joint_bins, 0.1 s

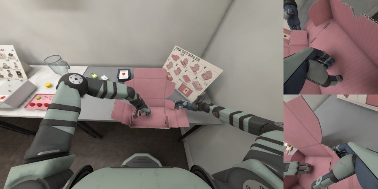R joints 81 66 57 85 -8 -45 2, 477 -233 876, -22 97 -5, 80 15 -58, 81, tips 13 -11 103, 18 90 104, 4 91 105, -11 90 102. L joints 102 10 54 97 32 -5 -83, 433 -13 820, -4 24 -97, -16 96 25, 35, tips 12 -16 104, 18 -63 105, 4 -64 105, -10 -64 103. Torso joints 727. Base. Head 0 52. Camera 128 -1 1453, 61 0 -79, 0 -100 0

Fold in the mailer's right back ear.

134 134 125 147 133 148 124 255 128 128 128 128 128 128 128 128 128 128 128 128 128 128 128 128 128 128 128 149 128 128 128 128 128 128 128 128 128 128 128 128 128 128 128 128 128 128
